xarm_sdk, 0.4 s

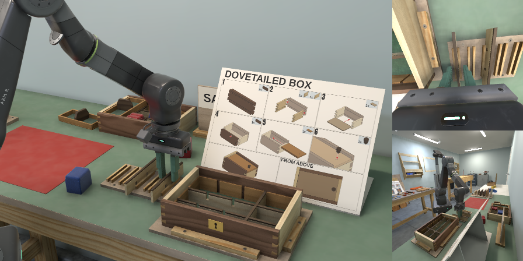R 548 124 884, 0 0 -100, -70 72 0, 26. Base. Camera 284 -919 1504, 28 86 -42, 95 -32 -2
arm.set_servo_cartesian([547.6, 124.5, 884.1, 179.8, -0.1, -135.7])
arm.set_gripper_position(201)
base.move(0.0, 0.0, 0.0)

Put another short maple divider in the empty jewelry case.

arm.set_servo_cartesian([547.2, 124.4, 875.5, 179.9, 0.0, -135.7])
base.move(0.0, -0.1, 0.0)
